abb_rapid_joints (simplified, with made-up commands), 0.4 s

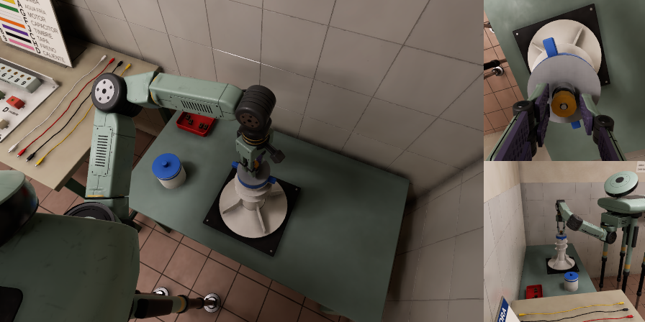R joints -7 115 72 107 61 99 20, 481 -342 355, 0 0 -100, 80 -60 0, 35. Torso joints 610. Base. Camera 129 -365 1029, 47 8 -88, 11 -99 -3
MoveAbsJ [-6.9,114.7,71.5,106.6,60.6,99.0,20.5], v10, fine, tool0;
g_MoveTo 35.1;
Set_torso [610.2];
Set_base [0.0,0.0,0.0];

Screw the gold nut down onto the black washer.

MoveAbsJ [-7.0,114.8,71.4,106.6,60.5,98.9,-30.0], v10, fine, tool0;
Set_torso [609.4];
Set_base [-0.1,-0.2,0.0];
